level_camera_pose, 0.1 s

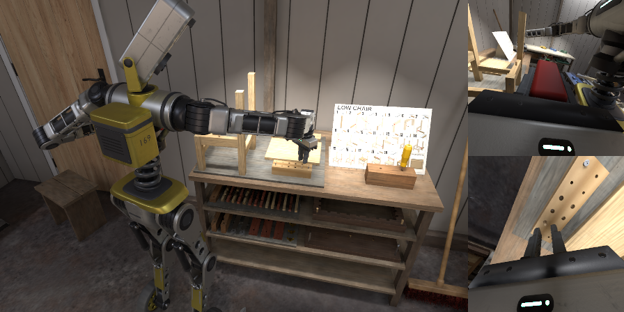R 277 759 1158, 0 100 0, -51 0 86, 20. L -359 563 1187, 93 -3 -36, -36 0 -93, 42. Base. Camera 1620, -2 53 85, 100 4 0
R569690540500600500449500586020 L410641547593497464464500407042 B500500500

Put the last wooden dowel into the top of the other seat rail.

R569691540500600500450500586020 L410640547593497464464500407032
